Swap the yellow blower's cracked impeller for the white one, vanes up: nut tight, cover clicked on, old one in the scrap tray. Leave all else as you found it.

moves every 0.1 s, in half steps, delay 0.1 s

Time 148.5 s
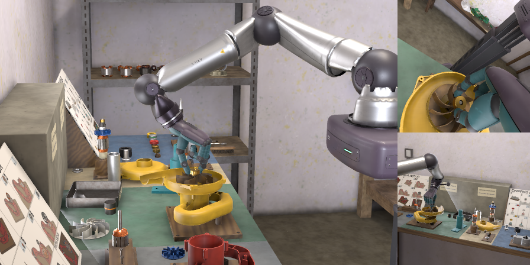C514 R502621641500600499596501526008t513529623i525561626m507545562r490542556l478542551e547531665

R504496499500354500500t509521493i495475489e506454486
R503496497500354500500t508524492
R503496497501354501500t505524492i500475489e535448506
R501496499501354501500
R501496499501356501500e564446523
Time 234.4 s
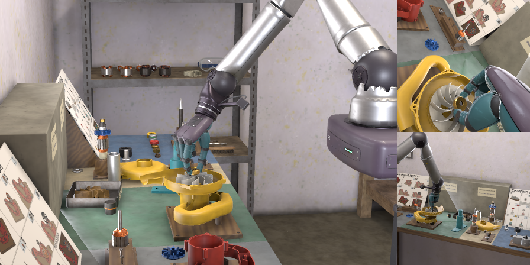C514 R502620641501600500417501445011t514528624i516563625m506545563r490543556l478542551e576498663

R504498496500642500500e536538546
R504498496500642500500
R503498497500642500500
R502498496500642500500t505521494i502484495e422544498
R502498496503642500500
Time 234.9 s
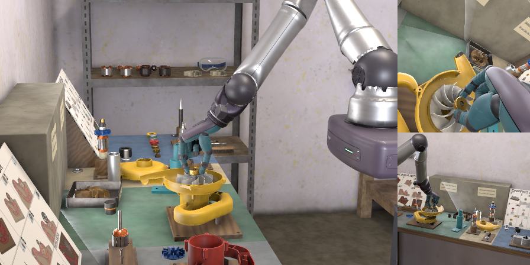C514 R502621641501600499409501540010t514528624i516563625m506545563r490543556l478542551e575505669

R502498496503644500500e390542468
R500498497503644500500
R500498497501642499500
R500498497501642499500e412552466
R500498497501642499500
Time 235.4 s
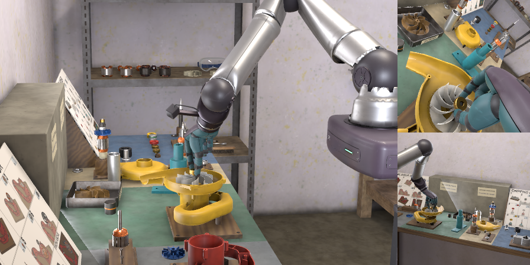C514 R502621641499600499485501599010t514529624i515563625m506545563r490543556l478542551e556514663

R500498497500644497500
R500498497500642497500e452556489
R501498499500642497500
R501498499500642500500
R501498499500644500500
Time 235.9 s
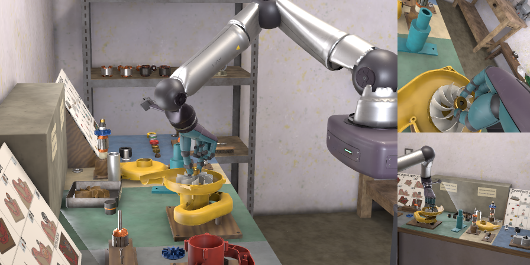C514 R502621641499600500575501566010t514529624i515564625m506545563r490543556l478542551e547524661

R503500500500644500500e510542529
R503500500499644499500
R503498500499642499500
R503498500500640500500
R501498499500624500500
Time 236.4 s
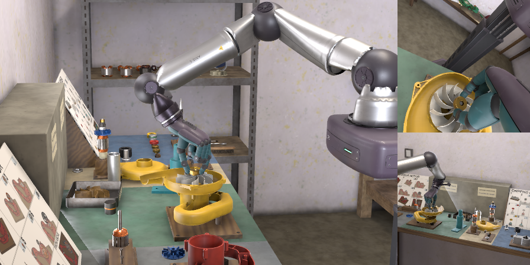C514 R502621641500600501596501472010t515529624i515564625m506545563r490543556l478542551e551530668

R501498499499604501500
R500498497499568501500
hold
hold
hold
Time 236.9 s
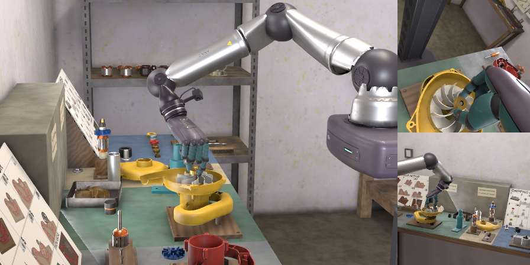C514 R502621641500600501566501425010t515529624i515564625m506545563r490543556l478542551e558530673

hold
R501498499500506500500t505525491i504478491
R501498499500514500500t507539481i508464481m500500501r500499501l501499501
R501498499500526500500t508547473i510457473e522506515
R503498500500538500500i510457473e534516526
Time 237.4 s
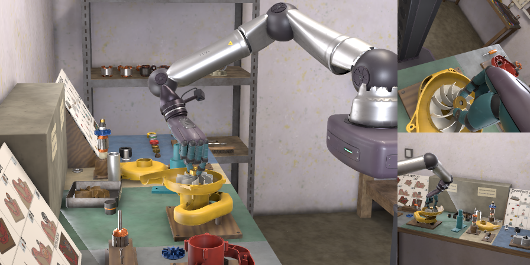C514 R502621641500600501562500422009t516530624i515563625m506545563r490543556l478542551e560530673

R503498497500550500500t507548472i510455472r500501499l500500499e547522533
R503498497500556500500t507547472m500500499e555524537
R504498496500560500500i511454471l500501499e559522535
R503498494499562501500
R503498494499562501500e564518531
